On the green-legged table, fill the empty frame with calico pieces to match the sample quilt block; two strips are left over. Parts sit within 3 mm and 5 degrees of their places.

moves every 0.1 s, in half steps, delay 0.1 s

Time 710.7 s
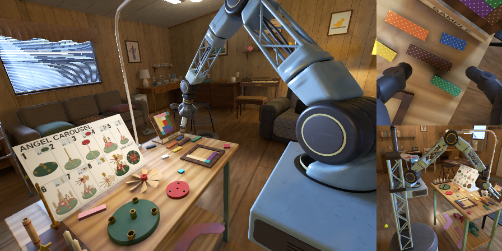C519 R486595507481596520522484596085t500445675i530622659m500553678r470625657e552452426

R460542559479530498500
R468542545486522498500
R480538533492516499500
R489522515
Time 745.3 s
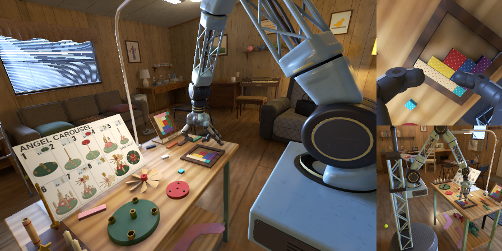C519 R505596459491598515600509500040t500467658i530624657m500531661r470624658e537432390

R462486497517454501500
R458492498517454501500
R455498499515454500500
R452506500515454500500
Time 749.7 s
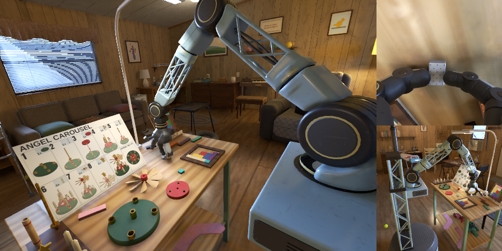C519 R459617460498600504448496585017t500475658i530618662m500516660r470616664e527461421

R534426501502484501500i500496503r500492505
R556418501503474503500
R586434507505468504500i500497502r500495503e595440490
R604462511505468504500
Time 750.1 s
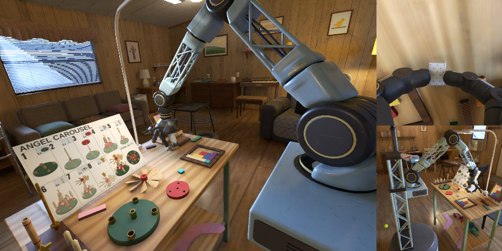C519 R468603461495600506437493577017t500476658i530614666m500516660r470608669e536451417

R615498515502472501500
R615522515499476497500i500498501
R609536515496480494500
R599538513494482493500i500497501
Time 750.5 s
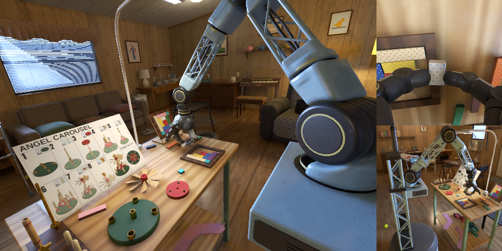C519 R491603463494600506423491563017t500476658i530609669m500516660r470606671e554444418

R575536507495486496500i500497502
R552530504497490497500
R527520503
hold
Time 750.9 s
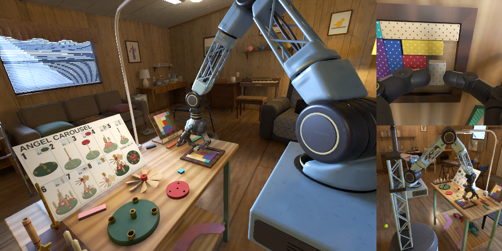C519 R505610465496600503417495556017t500476658i530607670m500516660r470606671e562446423

hold
hold
R498504499498500499500
R496512500
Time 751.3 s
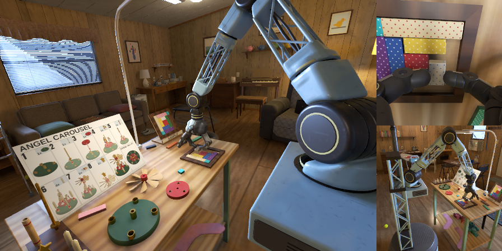C519 R506610465496600503417496556017t500476658i530606671m500516660r470606671e562447424

R496516500
R497514501
R501510498
R502508496
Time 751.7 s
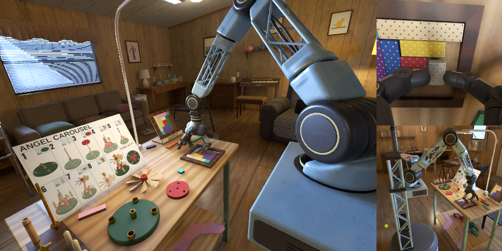C519 R505613465497600502417496556017t500476658i530606671m500516660r470606671e561449426

R500506496
R500504496
R500502496
R500502496
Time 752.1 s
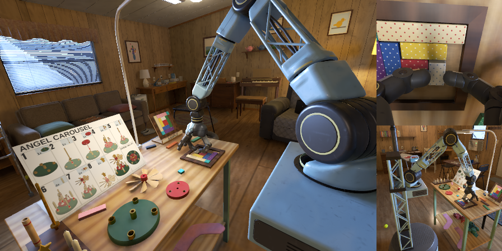C519 R505614464497600502417496556017t500476658i530606671m500516660r470606671e560449426

hold
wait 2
R500498500t500502499m500498499
Rt500499500m500499500
R500496500m500501500
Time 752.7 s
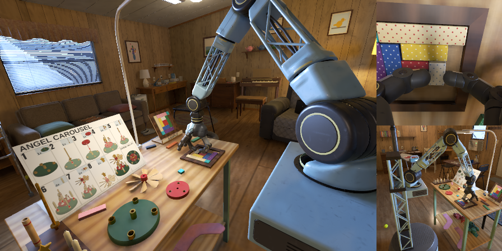C519 R505614464497600502417496556017t500476658i530606671m500516660r470606671e560449426

R500492500
R500476506t500498500i500504497m500504500r500504497
R499460517504500502500t500495500i500511492m500508500r500511492e522482488
R496446546507504503500t500492500i500514490m500511500r500514490
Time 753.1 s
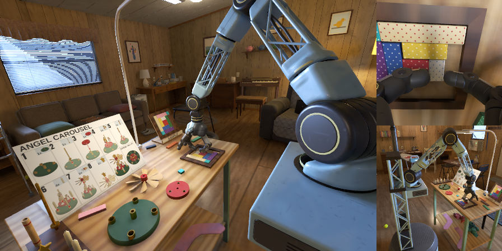C519 R505612464497600502417496556019t500475658i530607670m500517660r470606670e561448425

R493444575510510506500t500491501i500512491m500511500
R487458599510512506500t500495500i500508494r500508494
R489476610508514506500t500499500r500506496
R496500615504512502500i500503498
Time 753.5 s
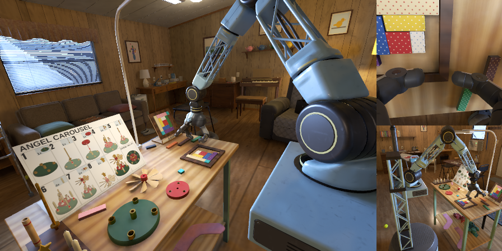C519 R503602478494599508420490560039t500466658i530622659m500529660r470620660e565445423

R502520616496508498500
R505532608493506497500
R507536598491504496500i500501499e505580567
R507536572493504495500e502570553
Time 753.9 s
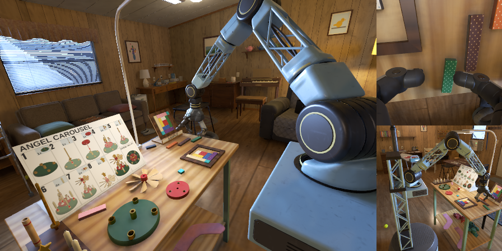C519 R503605501495600507424492565040t500467658i530623658m500530660r470624657e566457435

R505532550495502496500e497554538
R503520525i500502498
R501506509
hold
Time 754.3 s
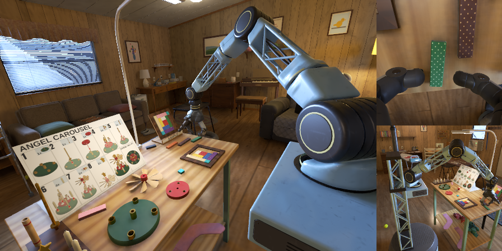C519 R504611513497600502425497566040t500467658i530623658m500530660r470624657e566469444

hold
R504512502502502501500t500502500i500502498m500498500
R507524505t500506500m500495500
R507530505501502503500m500495500
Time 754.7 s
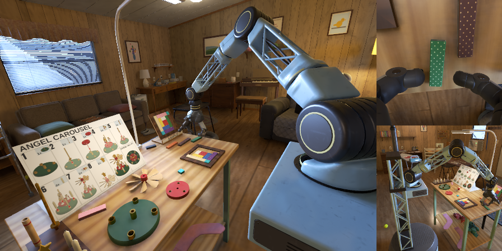C519 R505611513497600503426496567039t500467658i530623659m500530660r470624657e566469444

R505526504m500495500
R504518502500502500500t500503500m500495500
R499510502m500495500
R497506501t500503500m500495500
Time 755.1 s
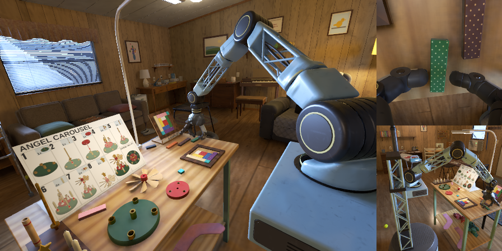C519 R506617514496600503427495568028t500473658i530622660m500524660r470624657e566472446

R500504500t500503500m500495500
Rt500504500m500495500
Rt500504500m500495500
Rt500500499m500499500
